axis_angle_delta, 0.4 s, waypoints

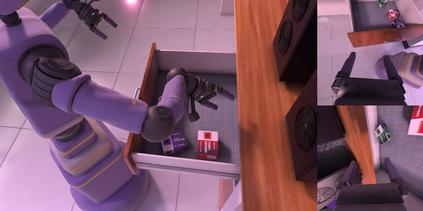R 444 -346 771, 53 -62 -58, -37 45 -81, 68. L 353 173 834, 34 -73 -59, -91 -42 1, 68. Camera 46 -589 1405, 31 49 -82, 76 -64 -10

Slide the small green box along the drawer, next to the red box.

right position: 0.0 0.0 -10.1; rotation: -0.77 0.64 -0.04 0.6
left position: 0.0 0.0 0.1; rotation: -0.73 -0.36 -0.58 0.1
